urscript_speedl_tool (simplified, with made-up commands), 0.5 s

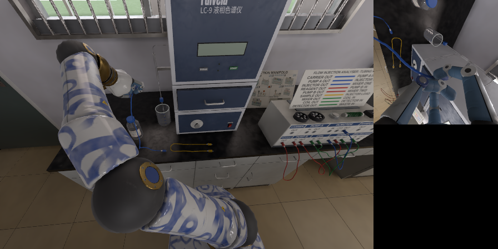R -217 315 477, 14 77 62, 18 -63 75, 13, tips 0 28 103, 8 0 128, -8 0 128. Base. Head -5 47. Camera 748, 0 73 68, 100 0 0

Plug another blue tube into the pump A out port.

speedl(in_tool([-0.001, 0.111, -0.079, -0.17, 0.35, -0.39]), a=5)
rq_move(231)
set_thumb([0.000, 0.000, 0.000])
set_index([0.000, 0.000, 0.000])
set_middle([0.000, 0.000, 0.000])
set_base([0.000, 0.000, 0.000])
set_head([0.00, 0.00])
